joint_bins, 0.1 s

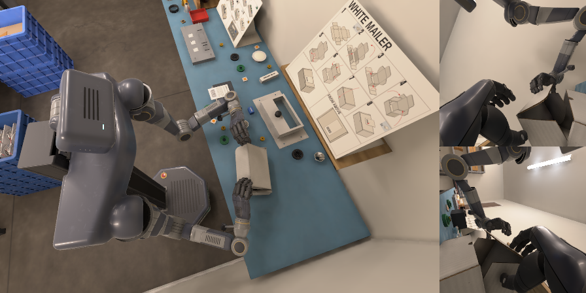R joints 30 13 -9 86 105 -95 -121, 464 -117 940, 60 75 -27, -40 58 71, 50, tips 15 16 124, 21 80 125, 4 81 125, -13 78 121, -28 78 109. L joints 8 26 11 77 101 -103 -115, 487 78 975, 43 -86 -28, 51 48 -71, 60, tips 16 -9 125, 21 -84 126, 4 -85 126, -12 -85 122, -28 -89 109. Torso joints 534. Base. Camera 341 -281 1824, 3 38 -93, 99 -14 -2

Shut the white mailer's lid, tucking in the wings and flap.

128 128 128 128 128 128 128 87 128 128 128 128 127 128 128 127 128 128 128 128 128 127 128 127 122 128 142 122 140 142 173 128 128 128 128 127 128 128 128 128 128 128 128 128 128 128 128 128 128 128
